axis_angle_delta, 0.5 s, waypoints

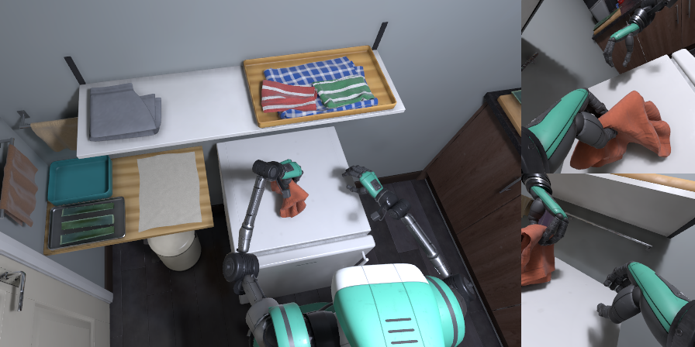R 568 -176 119, 52 45 -72, 74 19 65, 36, tips 15 21 124, 21 72 125, 4 73 125, -12 73 122, -28 74 109. L 579 48 151, 0 -8 -100, -35 93 -8, 3, tips 15 -28 124, 20 -46 124, 4 -46 125, -13 -47 122, -28 -49 109. Base. Camera 18 328 1360, 45 -12 -88, -19 -98 4

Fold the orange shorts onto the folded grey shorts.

right position: 0.0 0.0 0.0; gripper: 3.7; thumb: 0.0 0.0 0.0; index: 0.0 0.0 0.0; middle: 0.0 0.0 0.0; ring: 0.0 -0.1 0.1; little: 0.0 0.0 0.0
left position: -1.2 0.5 3.7; rotation: -0.12 -0.33 0.94 5.5; gripper: 0.0; thumb: 0.2 -2.0 -0.7; index: 0.0 1.2 -0.5; middle: 0.1 0.5 -0.3; ring: 0.0 -0.1 0.0; little: 0.0 0.0 0.0
base: 0.0 0.0 0.0
